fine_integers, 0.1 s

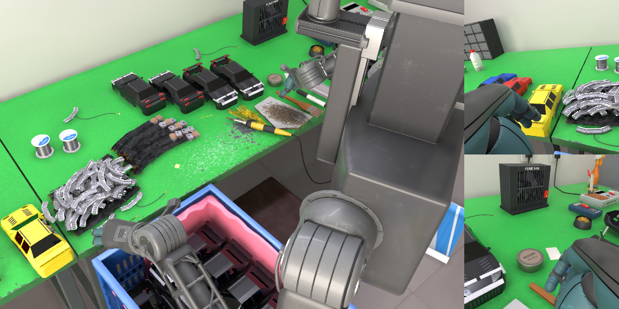R 421 -652 88, 47 3 -88, 12 -99 3, 21, tips 17 22 106, 17 72 108, 7 44 74, -10 40 66. L 490 162 175, 21 -34 -92, -96 -25 -13, 96, tips 15 12 123, 21 -106 124, 4 -106 125, -13 -107 122. Base. Camera 1 641 1078, 31 -65 -70, -90 -44 2
42119,-65166,8829,30369,1976,7638,2147,1652,2159,10640,1661,7226,10753,665,4385,7352,-995,4013,6599,49014,16177,17539,23078,-18368,5795,9600,1503,1197,12309,2112,-10564,12424,397,-10618,12530,-1257,-10691,12154,0,0,0

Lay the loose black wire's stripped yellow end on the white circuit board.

39561,-65164,12013,30082,2729,9194,2157,1651,2084,10618,1727,7245,10726,665,4385,7452,-997,4012,6561,49013,16178,17535,23084,-18377,5789,9600,1502,1195,12310,2111,-10562,12425,397,-10615,12531,-1257,-10691,12154,0,2,1
